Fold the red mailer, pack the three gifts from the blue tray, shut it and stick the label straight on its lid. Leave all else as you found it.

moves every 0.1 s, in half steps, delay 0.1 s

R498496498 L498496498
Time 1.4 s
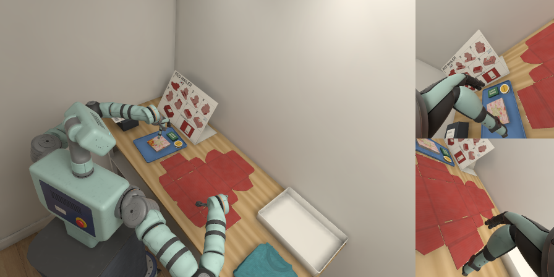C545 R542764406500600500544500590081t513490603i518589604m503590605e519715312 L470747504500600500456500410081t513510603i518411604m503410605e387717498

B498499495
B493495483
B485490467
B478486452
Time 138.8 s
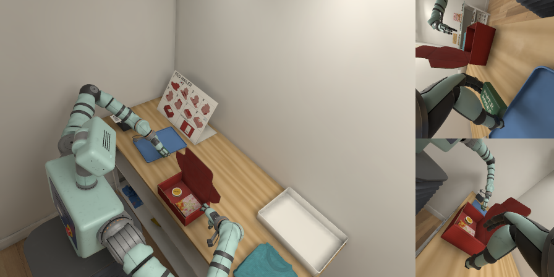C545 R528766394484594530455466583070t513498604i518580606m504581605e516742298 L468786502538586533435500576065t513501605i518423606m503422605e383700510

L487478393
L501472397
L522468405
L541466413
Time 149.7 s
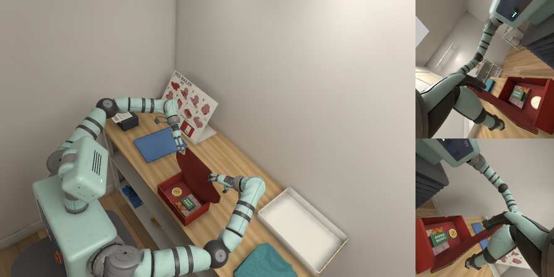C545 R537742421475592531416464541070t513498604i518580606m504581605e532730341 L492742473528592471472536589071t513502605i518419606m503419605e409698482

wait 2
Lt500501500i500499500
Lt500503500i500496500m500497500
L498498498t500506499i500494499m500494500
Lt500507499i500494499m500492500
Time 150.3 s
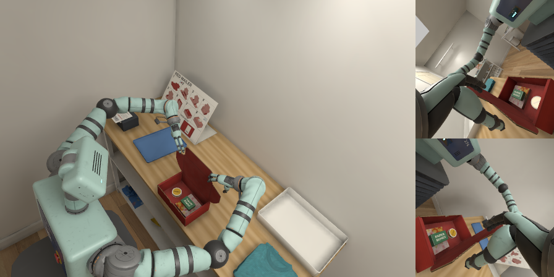C545 R537743421476592531416464541070t513498604i518580606m504581605e532730341 L492742473528592471472536589073t513504605i518417606m503419605e409698482

hold
Li500497499
hold
hold
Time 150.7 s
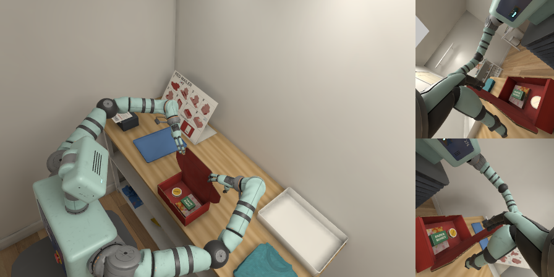C545 R537743421476592531416464541070t513498604i518580606m504581605e532730341 L492743474528592471472536589081t513510603i518411604m503411605e409698482

R496504500 L500504496t500496502i500502501m500502500
R494512503 L501512494t500494502i500505501m500505500
R488524505 L505524487502500498500
R485534510502500498500 L508532483t500495500i500505500m500505500
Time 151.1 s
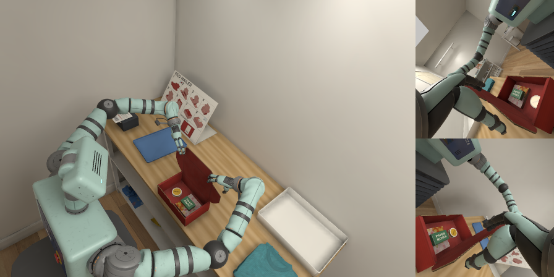C545 R537745421476592531416464541070t513498604i518580606m504581605e532731341 L492745473528592471472536589079t513506605i518415605m503414605e409699482

R485540512 L508538483t500497500m500499500
R487538511502502498500 L509540485502498498500t500493501i500505501m500502500
R489530509502506500500 L507530487500494498500t500500499i500501500m500502500
R491520507502510502500 L505520489498490500500t500495501i500505501e504508500
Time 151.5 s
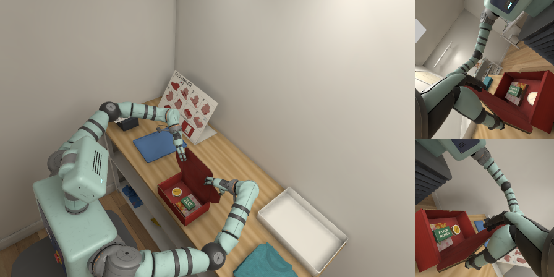C545 R534754424477592533416465541070t513498604i518580606m504581605e530737342 L495754470529592472472536589070t512501605i518420606m503416605e411703482

R492510503500516504500e493528491 L501508492496484498500t501487501i499510501m500505500
R494500497500522504500 L497500492496478498500t500502500i500499500m500501500
R491496495502528504500 L493496493496472498500
R489496493505532506500 L491494489496468496500t501510498
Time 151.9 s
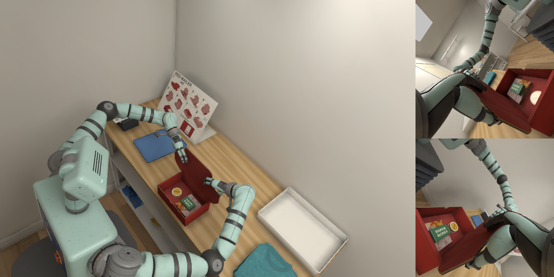C545 R533756425480591536423462552070t512498604i518580606m504581605e529743338 L496756469533591474460538583062t512497606i518424606m504419605e408703484

R487496491507534505500m499500500 L491494487496466496500t501507498
R485496493506534503500 L491496487496466496500t502500500i500501500m499501500
R485496495504532504500t502500500 L493496487495466494500t502492501i500504500m499502500
R485494495504530504500t503500500m498501500 L495496486495470494500
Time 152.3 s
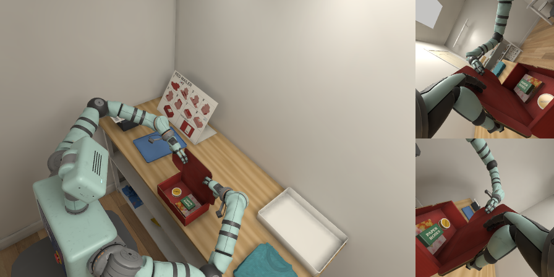C545 R531756424487589544440458568070t511498604i518580606m505580605e528749328 L494756466541589481442542569070t511503604i518420606m505420606e397701486

R488494497504522504500 L495496490496478496500t502495501i500502500
R492496499504514504500t504500501 L497496492498484498500t502499500i500499500m499500500
R496498498502508502500m498503500 Lt502501500i500498500m499499500
hold
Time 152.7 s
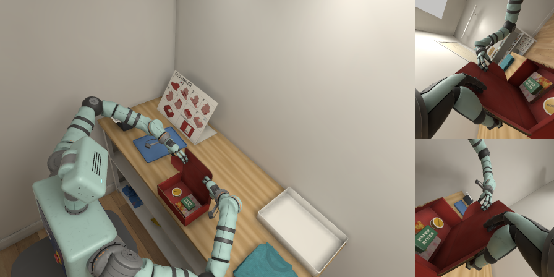C545 R529755424492588547451455575070t511497605i518580606m504579605e527752322 L494755465546588485433545559064t511499605i518423606m504422606e392701486

Rt504501500m498503499 Lt502501500i500498500
Rt502499500m499501500 Lt502501500
Rt501504501i500497501m500499500
Rt500508501i500495501m500497500 Lt502501500
Rt501509501i500494501 Lt502501500m499498500
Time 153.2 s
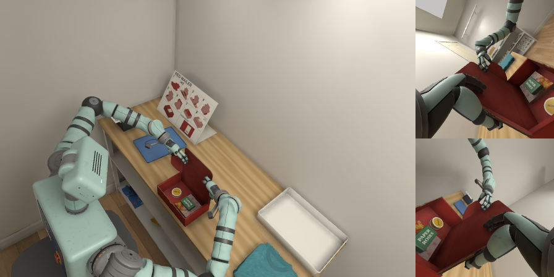C545 R529756424492588547451455575069t512498605i518579606m504580605e527752322 L494756465546588485433545559066t511500605i518420606m504422606e392701486

Rt501510501i500495500m500496500 L500494496t502500500i500501500m499500500
R496496500t501506501i500498500m500498500
Rt501503500
Rt501500500i500502500
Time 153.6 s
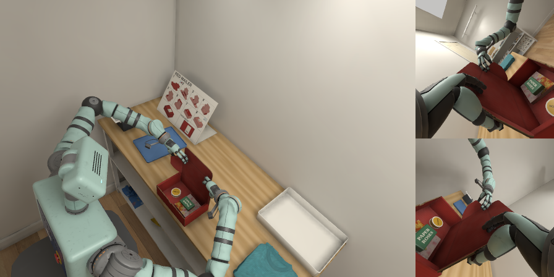C545 R529756424492588547451455575059t512504606i518574606m504577605e527752322 L494755464546588485433545559067t511502604i518421606m504423605e392700486

R498496498t501499499i500503499
Rt501507500i500498500m500498500 Lt502491501i500505500m499502500
R496498498t502520500i500489500m500494500 L498498496t502479500i500513500m500506499
R494498497496500500500t503531497i500481499m500490499 L495498494500498502500t503468498i499520499m500510499
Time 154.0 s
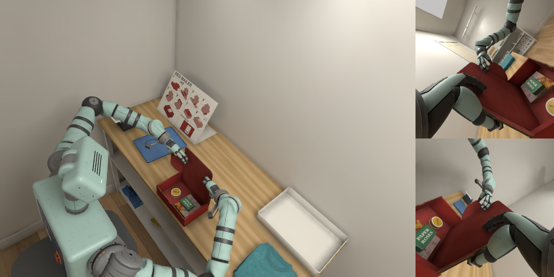C545 R529755424492588547451455575058t511504605i518574606m504576605e527752322 L494755464546588485433545559063t511499605i518424606m504423605e392701486

R490496497494500501500t503528496 L491496491500498504500t503468496i499518499m500510499
R488496497494500501500t504529491i500482495m500486498 L491496489501498506500t504471493i500518496m500513498
R485496495494500501500t504529488i499480493m500480497 L491496489499500506500t504471489i500518494m500518497
R487496495494500501500 L493498489501500506500t504476489i500515494m500516497
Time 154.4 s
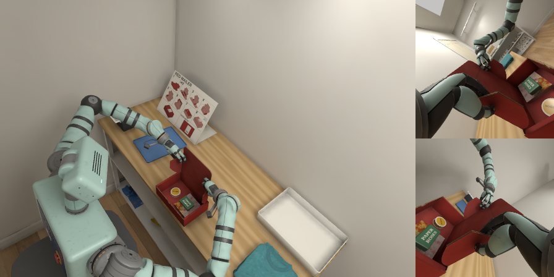C545 R527756423492590544451458577015t512529602i518552603m504562604e528751321 L492755463543589486431543559018t512472602i517447603m504437604e391699486

R490498497494500501500i500490497m500488498 L495498490501500508500t503482492i500510496m500512498
R490498499t503514494i500490497m500493499 L497498490t502487495i500509497m500507499
Rt503515493i500488495m500494499 L497496494500500502500t502487495i499511497m500505500
Rt503517492i499487495m500494499 L498496496t503485493i499512496m500505500
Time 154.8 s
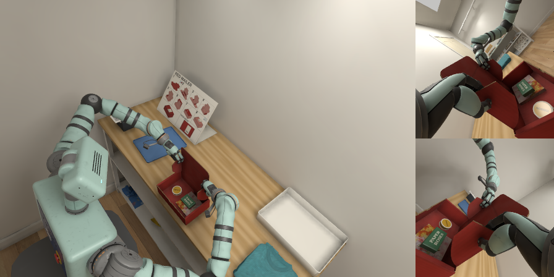C545 R526756423492591541451461578000t513536600i517546602m504548602e528749321 L491756462539591486429540559000t513464600i518453602m504451602e392696485

Rt503519490i500486494m500494498 Lt503483492i499513495m500506499
R498496498m500493498 L498496498t503481490i500514494m500507498
Rt504521490i502485493 Lt503480490i500514494
Rm500493498 Li500515493m500507497
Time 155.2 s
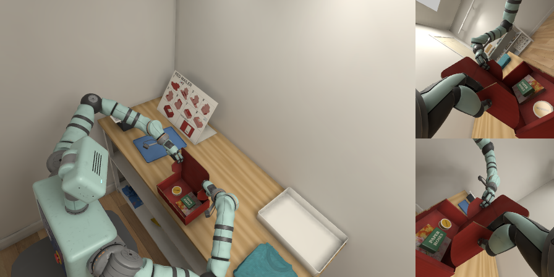C545 R526756423491591540451461578000t512536601i514545603m504547603e528749321 L491756462539591486429539559000t513464601i517455603m504452603e392696485

Ri502485493m500493497 Lt504479490m500508497
Lt504479489
L500498496
R494498499498500500500 L499500494500500502500
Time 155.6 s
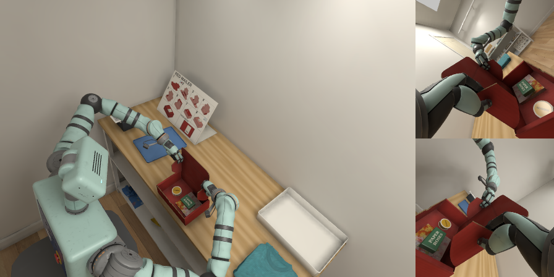C545 R526756423491591541451461578000t513536602i518545603m503547604e528749321 L491756462539591486429539559000t512464601i516455603m504453604e392696485

R492500499494498501500 L499502492501500506500
R492500499494498501500 L499500490501500506500
R492500499494500501500 L499500490501500506500
R492500499494500501500 L497500490501500506500
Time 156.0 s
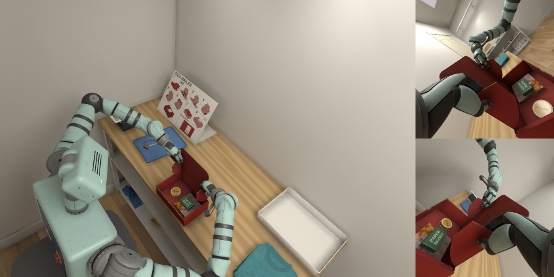C545 R525756422491592537451464579000t513536602i518545603m503547604e529748322 L491757461536592486428537559000t513464601i516454603m504454604e393694485

R492498499494500501500 L497498492501502506500
R492498499494498501500 L499498492501502506500
R492500501494498501500 L499500492501500506500
R492500501494500501500 L499500492501500506500
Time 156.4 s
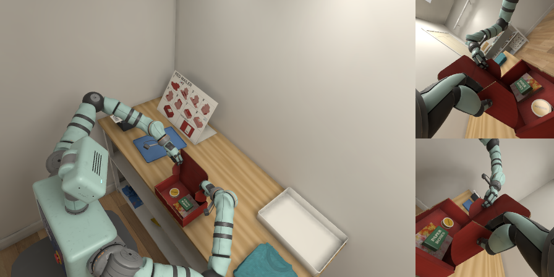C545 R524757422491594533450467580000t513535602i518545603m503546604e530747322 L491757460531594487426533559000t513464602i516454603m504455603e395692484

R492498501494500501500t503522488i498485492 L499498492501502508500
R494498501494498501500 L499498492501502508500
R494500501494498501500 L501498492501500506500
R492500501494500501500 L501498492501500506500t502478488i501516492m500503498
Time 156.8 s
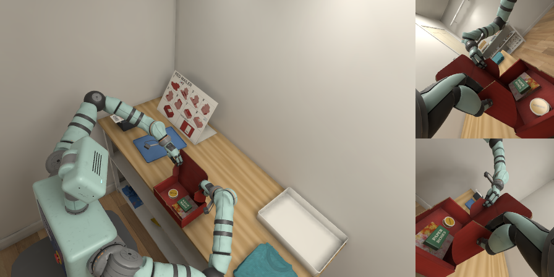C545 R523758422490595528450471582000t514535602i518545603m503545603e530745324 L491758459526596487425529560000t514464602i516454603m504456603e397690483

R492498501494500501500 L501498492501502506500
R492498501494498501500 L501498492501502506500
R492498503494498501500t502523487m500497498 L501498492501502506500
R492498503494498501500 L501498494501502506500
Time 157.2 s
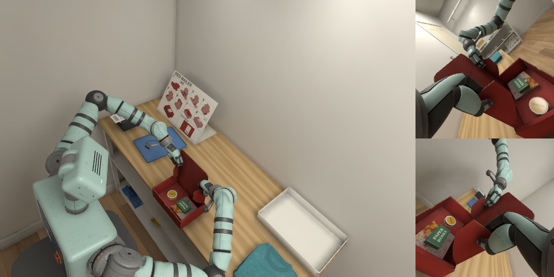C545 R522758422490597523450475583000t514535602i518545603m503544603e531744325 L491758458522597487424525560000t514465602i516454603m504456602e400688481

R492498503494500501500 L501498494501500506500
R492498503494500501500 L501498492501500506500
R494498503496498500500 L501498492500502504500
R494498503496498500500 Lt500477488i501517492m500501500
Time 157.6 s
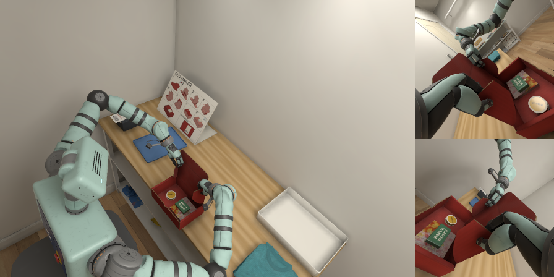C545 R522758422490598519450478584000t514535602i518545603m503544603e531742327 L491759458518598487423522560000t514465602i515454603m504457602e402686480

L501498494500502502500
hold
Rt501523487i499484492m501499500
hold
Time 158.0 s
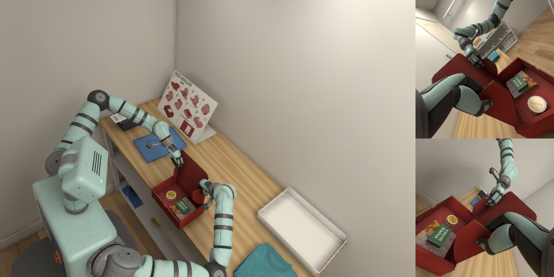C545 R522758422490598518449479584000t514535602i518545603m503544603e531741327 L491758458517598488424521561000t514465602i517455604m504457603e403686480

hold
hold
hold
R492498499504500498500 L499500492502500498500
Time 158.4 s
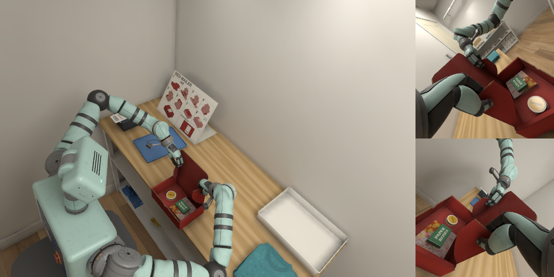C545 R522759423490598518449479584000t514535602i516545604m504544603e531741328 L491758458517598488424521561000t514465602i517455604m504457603e403686480

R489500495507500493500 L497500488507500493500
R485502491512500485500 L490504485513500487500
R483504488518500480500 L486506481518500480500
R480508486522498478500 L484508482520502476500
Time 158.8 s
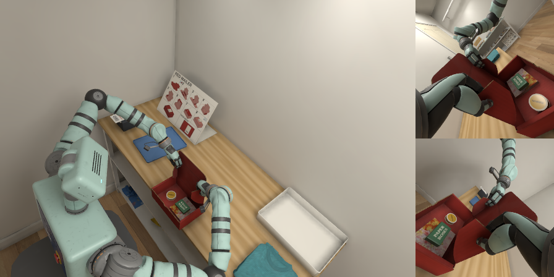C545 R520759421498597525448478582000t514535602i516546604m504544603e531743325 L489759457525597495425523562000t514465602i517454604m504457603e400685480

R482510486522498476500 L484512484522502476500t499477487m500499500
R485514488522500476500t499522488i500483491 L486514485522500476500
R485518488522500476500 L487518487522500476500
R487520489522498476500 L487520489522502476500
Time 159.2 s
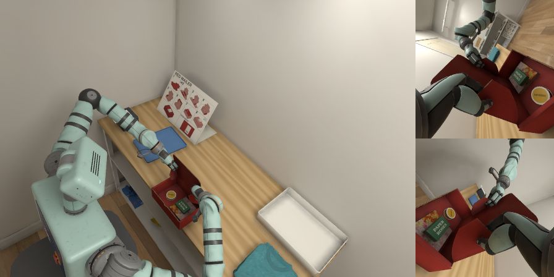C545 R517761418515590540443474578000t514536602i517546604m504544603e528749316 L486760454542590510429526566000t514465602i517454604m504456603e394687482

R491522489522498476500 L487522491522502478500
R491522489520500476500 L485522495520500478500t498478488i500518490m500502499
R493520491518500478500 L485520495520500478500
R493518491518500480500 L486520497520500480500
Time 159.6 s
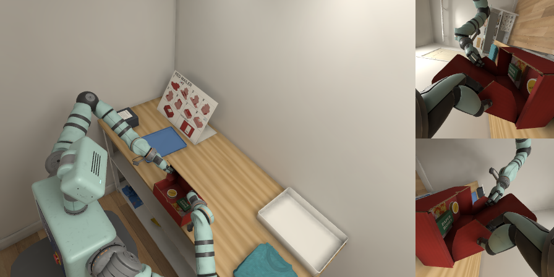C545 R516765416529579553438473574000t513536602i517545604m504545604e523758309 L483765453556579523434527570000t513464602i516454604m504455603e389693485

R493518489518500480500e463544476 L486516499518500480500
R495518488516500482500e464538478 L486516499514502482500
R497514492512500485500e472528483 L488514501513502487500
R500510496507500489500m500494497 L492508501509500491500t502479489i500516492m500506498
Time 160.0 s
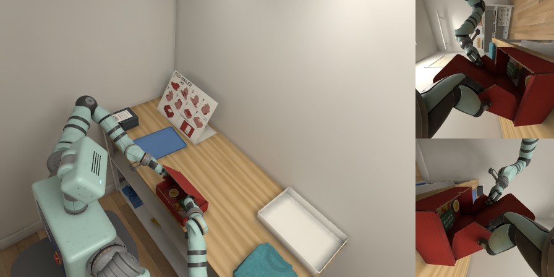C545 R515768414539567563435472571000t512536601i517545603m504547604e516766303 L481768454567568532438527574000t510464601i516456603m504453604e386700487

R500506498504500496500
R500502500502500498500 L500500500502500498500t503478489i500516492m500509497
hold
Lt504476488m501509496
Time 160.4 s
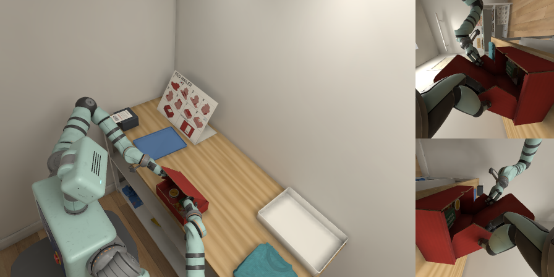C545 R516769414541564565434473570000t511536601i518544603m504548605e514768301 L480769454569564534439526575000t510464602i517456603m503453605e385703487

hold
Rt502516493i499488494m500495498
Rt501506498i500496498m500498499
Rt500499500i501500500m500501500
Ri501501500
Rt500499499i500502500m500502500
Rt500498500i500503500m500503500
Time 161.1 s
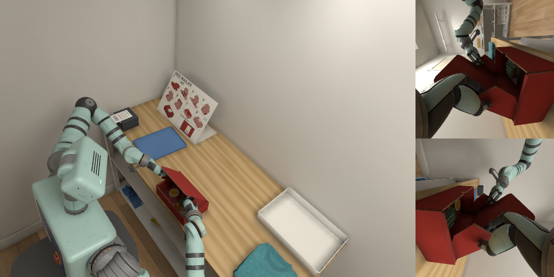C545 R515769414542564564434473570001t511534602i518546603m504549605e514768301 L480769454569564534439526575000t510464602i517456603m504453605e385703487

Rt501493501i500507501m500506500
Rt501484502i500514501m500511500 Lt505476487m500510495
Rt502483502i500514501m499512500
Ri500511501
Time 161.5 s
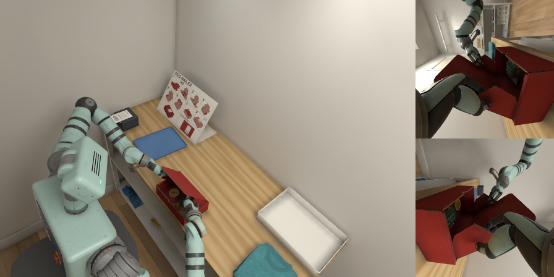C545 R516769414542564564434473570020t511524603i518556604m504557605e514768301 L480769454569564534439526575000t510464602i517456603m503453605e385703487

hold
hold
Rm500501500
Lt506476487
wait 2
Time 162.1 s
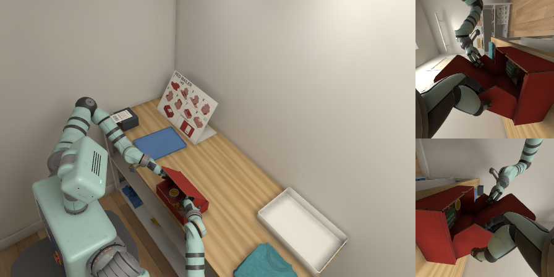C545 R516769414542564564434473570037t513515604i518564605m503564605e514768301 L480769454569564534439526575000t510464602i517456603m503453605e385703487

hold
Re523468492
Re545434483
Re549422485
Re541424492
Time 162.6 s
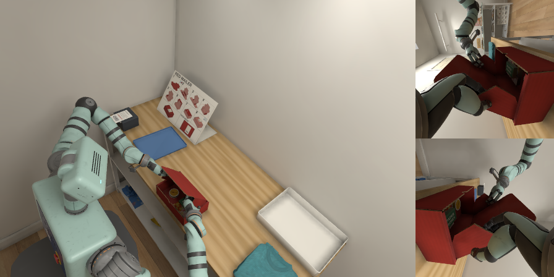C545 R516769414542564564434473570037t513515604i518564605m503564605e518761300 L480769454569564534439526575000t511464602i517456603m503453605e385703487

Re536428496
R495494494502496502500 Lt507476487m501511494
R493488491506492503500
R491482487511486507500e514446484
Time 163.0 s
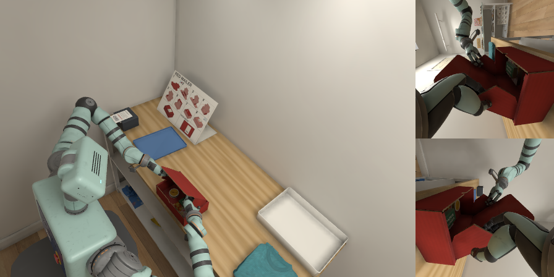C545 R515768413540564566433471568037t513515604i518564605m503564605e525748298 L480769454569564534439526575000t511464602i517456603m503453605e385703487

R484476484515480509500e523412486
R484472482519476508500
R492470477521478510500e524356514
R505470467523480512500 L498500500
